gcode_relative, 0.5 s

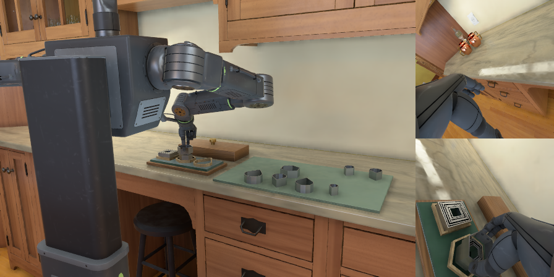R 473 30 79, 0 0 -100, 93 38 0, 47, tips 12 10 104, 20 70 105, 5 70 105, -8 35 48, -18 34 43. L 269 541 200, 0 0 -100, -71 -70 0, 81, tips 13 10 103, 18 -89 104, 3 -90 105, -11 -90 102, -24 -88 86. Base. Camera -660 -617 403, 88 42 -22, 43 -90 -3

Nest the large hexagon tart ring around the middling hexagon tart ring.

T1 G91 G1 X0.8 Y0.0 Z-7.4 A-0.8 B-0.2 C0.0 S32.9
